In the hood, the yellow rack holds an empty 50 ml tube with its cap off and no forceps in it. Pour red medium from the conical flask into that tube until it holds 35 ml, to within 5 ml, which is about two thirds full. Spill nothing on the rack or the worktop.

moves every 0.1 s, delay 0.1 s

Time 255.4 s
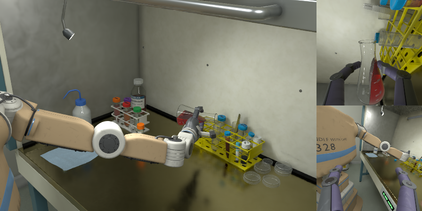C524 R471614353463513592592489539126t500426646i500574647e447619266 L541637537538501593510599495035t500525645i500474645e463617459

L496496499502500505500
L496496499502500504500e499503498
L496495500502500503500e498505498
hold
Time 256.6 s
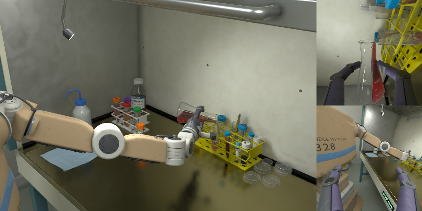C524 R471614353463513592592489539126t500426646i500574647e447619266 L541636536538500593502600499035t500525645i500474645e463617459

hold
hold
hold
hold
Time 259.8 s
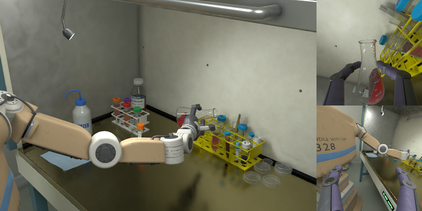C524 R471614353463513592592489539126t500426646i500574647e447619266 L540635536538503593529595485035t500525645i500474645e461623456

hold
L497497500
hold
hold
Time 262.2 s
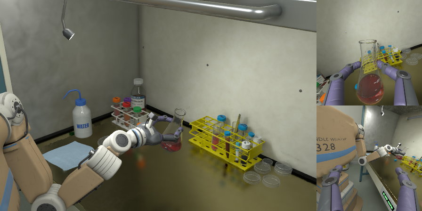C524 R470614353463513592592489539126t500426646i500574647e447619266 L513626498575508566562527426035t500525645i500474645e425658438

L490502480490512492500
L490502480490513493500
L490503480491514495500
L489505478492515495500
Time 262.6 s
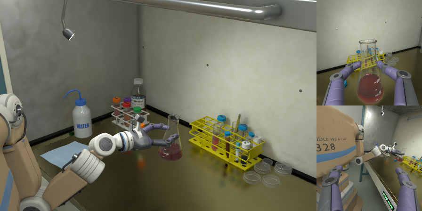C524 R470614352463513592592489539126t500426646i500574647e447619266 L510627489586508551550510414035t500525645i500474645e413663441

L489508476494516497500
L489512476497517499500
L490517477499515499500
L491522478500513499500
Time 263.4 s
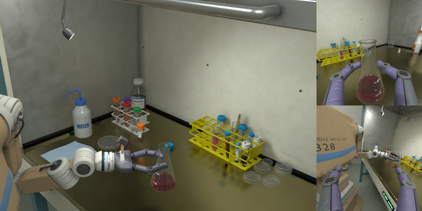C524 R470614353463513592592489539126t500426646i500574647e448619266 L503644470598508517517500401035t500525645i500474645e383663466

L498511499
L499506500
L499503501
hold
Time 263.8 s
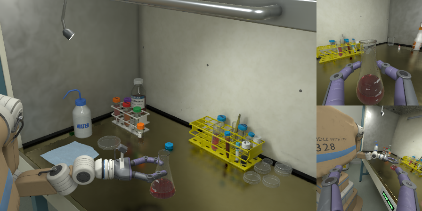C524 R470614353463513592592489539126t500426646i500574647e448619266 L503648469598507517517500401035t500525645i500474645e381663464

hold
L499498500500500499500
hold
hold
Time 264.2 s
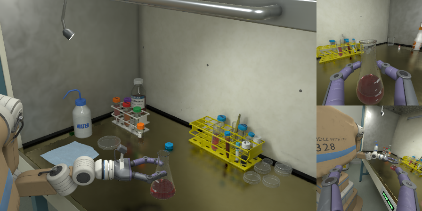C524 R470614353463513592592489539126t500426646i500574647e448619266 L503649469598507517517500401035t500525645i500474645e380663464

hold
hold
hold
Lt500474489i500538483
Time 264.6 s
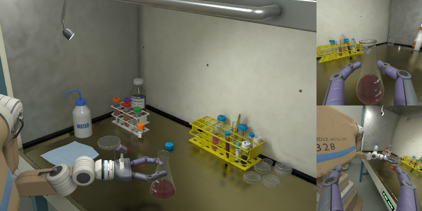C524 R470614353463513592592489539126t500426646i500574647e447619266 L503649469598507517517500401035t500525645i500474645e380663464

Lt500491497i500514496
Lt500501500i500499500
Lt500503500i500497500
Lt500504500i500496500
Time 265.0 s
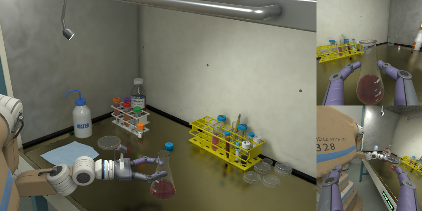C524 R470614353463513592592489539126t500426646i500574647e447619266 L503649469598507517517500401039t500527645i500472646e380663464

Lt500507500i500494500
Lt500506501i500496501
hold
Lt500506501i500494501
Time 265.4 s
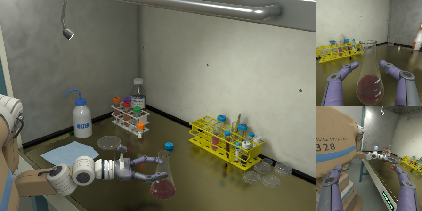C524 R470614353463513592592489539126t500426646i500574647e448619266 L503648469598507517517500401051t500534646i500467646e380663464

L496499500t500514500i500486500
L492498499
L485497498
L479498497
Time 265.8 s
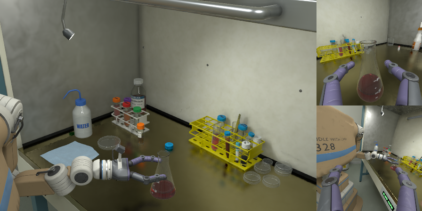C524 R470614353463513592592489539126t500426646i500574647e448619266 L501648469598507517517500401076t500547646i500455647e379662464

L472497496i500498500
L468497495
L469497496
L472497496
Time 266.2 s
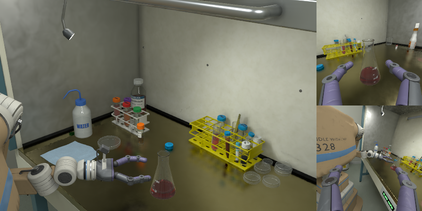C524 R470614353463513592592489539126t500426646i500574647e448619266 L488648467598507517517500401079t500548646i500452647e367659462

L480497497
L488498499
L494499500
hold
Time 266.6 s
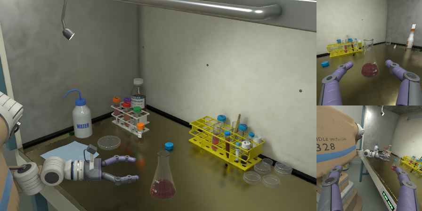C524 R470614353463513592592489539126t500426646i500574647e448619266 L481647465598507517517500401079t500548646i500452647e357654460

hold
hold
hold
hold
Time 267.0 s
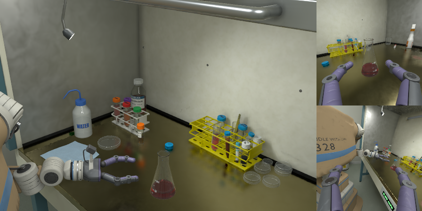C524 R470614353463513592592489539126t500426646i500574647e448619266 L481647465598507517517500401079t500548646i500452647e357654460

hold
hold
hold
hold
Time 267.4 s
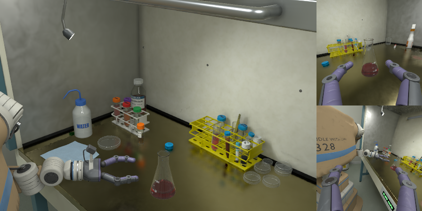C524 R470614353463513592592489539126t500426646i500574647e448619266 L481647465598507517517500401079t500548646i500452647e357654460

hold
hold
hold
hold
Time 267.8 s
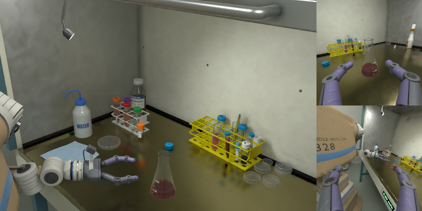C524 R470614353463513592592489539126t500426646i500574647e448619266 L481647465598507517517500401079t500548646i500452647e357654460

hold
hold
hold
hold
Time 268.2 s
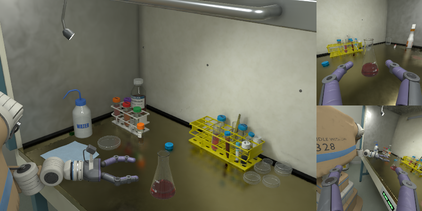C524 R470614353463513592592489539126t500426646i500574647e448619266 L481647465598507517517500401079t500548646i500452647e357654460

done
